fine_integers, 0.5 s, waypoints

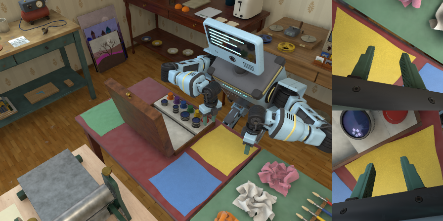R 419 22 108, 0 0 -100, -97 24 0, 43. L 442 279 126, 1 -1 -100, 94 33 0, 44. Base. Camera 1249 653 1126, -48 -56 -67, -74 68 -4
41934,2235,10804,-19395,24699,24,4340,44209,27928,12607,18117,25538,-30,4397,0,0,0

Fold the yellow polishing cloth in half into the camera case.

43648,4510,10520,-22056,22284,82,4340,43139,23994,10446,22052,22271,10,4397,-1,2,0
